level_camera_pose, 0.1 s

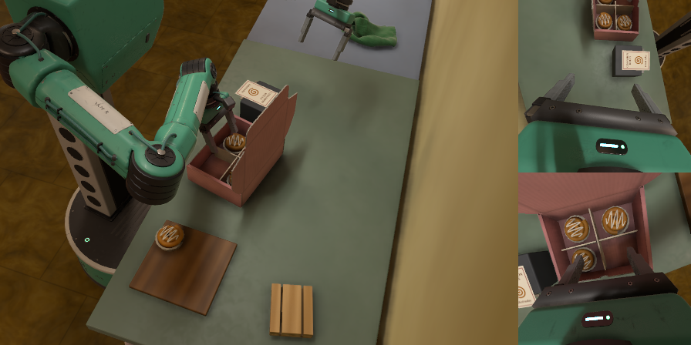R -54 994 880, 30 93 -20, -55 0 -83, 83. L 210 860 1122, -33 86 -39, -77 0 64, 110. Base. Camera 1113, 4 79 61, 100 -4 0
R486748470530593480445500417083 L553715531467586461423500564110 B500500500

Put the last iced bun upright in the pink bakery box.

R480749458530593479443500418083
